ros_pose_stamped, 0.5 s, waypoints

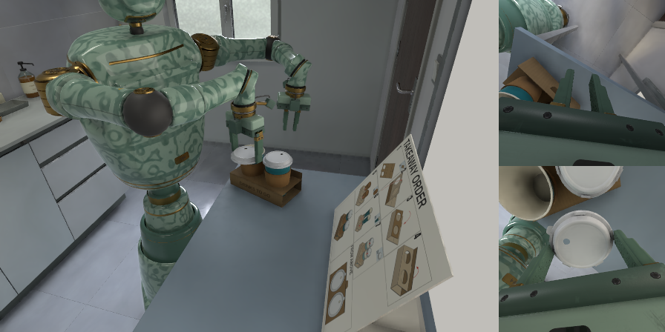R 372 63 181, 0 -1 -100, 98 -18 0, 93. L 352 343 148, -8 -8 -99, 80 59 -11, 25. Base. Camera 880 -555 628, -53 66 -53, 80 60 -5
right_pose: {position: {x: 0.3723, y: 0.0626, z: 0.1813}, orientation: {x: 0.767, y: 0.641, z: -0.001, w: 0.003}}
right_gripper: {position: 0.0926}
left_pose: {position: {x: 0.3524, y: 0.3429, z: 0.1477}, orientation: {x: -0.450, y: -0.891, z: 0.054, w: 0.018}}
left_gripper: {position: 0.0247}
base: {forward: 0.0000, left: 0.0000, turn_left: 0.000}

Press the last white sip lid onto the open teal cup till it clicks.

right_pose: {position: {x: 0.3470, y: 0.1333, z: 0.1763}, orientation: {x: 0.910, y: 0.415, z: 0.000, w: 0.005}}
right_gripper: {position: 0.0870}
left_pose: {position: {x: 0.3524, y: 0.3428, z: 0.1478}, orientation: {x: -0.450, y: -0.891, z: 0.054, w: 0.017}}
